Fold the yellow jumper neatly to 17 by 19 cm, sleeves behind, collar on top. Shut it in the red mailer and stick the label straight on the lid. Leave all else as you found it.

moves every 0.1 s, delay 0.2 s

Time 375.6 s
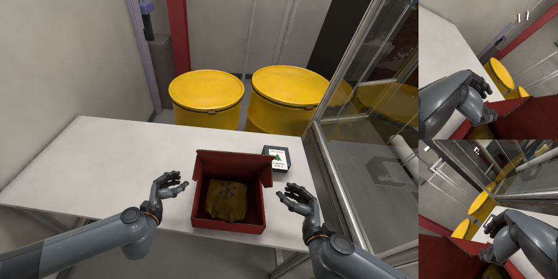C546 R560638330440518578580520557035t517521624i526573625m506573625r485573621e617585217 L473637342577518561564480426036t517479623i526427625m506427625r485427621e382593253 E507546

R500495521504500498500 L507496519504500500500
R499497517504500498500 L506497516504500501500
R498498513504499498500 L505498512504500501500
R498500510503499499500 L504499508504500501500
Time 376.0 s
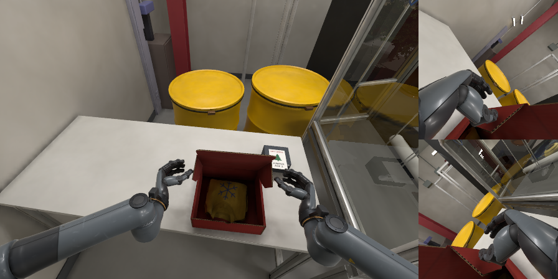C546 R560635340440515578580515559035t517521624i526573625m506573625r485573621e616590222 L476635351577515562564484424036t517479623i526427625m506427625r485427621e385596257 E507546

R496501504 L505500503
R495501500501500499500 L506501499501500500500
R494500498 L506501497
R494501498500500500500 L505501497
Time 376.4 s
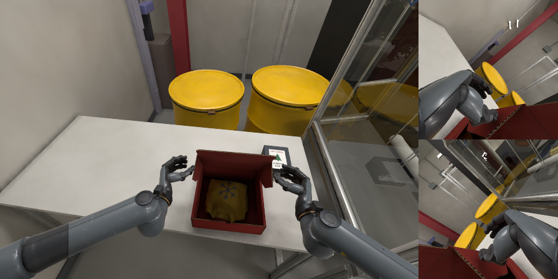C546 R559635342439513578579512560035t517521624i526573625m506573625r485573621e614592224 L478635353577513562564488424036t517479623i526427625m506427625r485427621e388599258 E507546

R494501499 L505501498
R494500500t500497501 L506501498t499503501
R495500500t500496501 L506500499t499504501
R495500500t500495501 L505500499t499505501
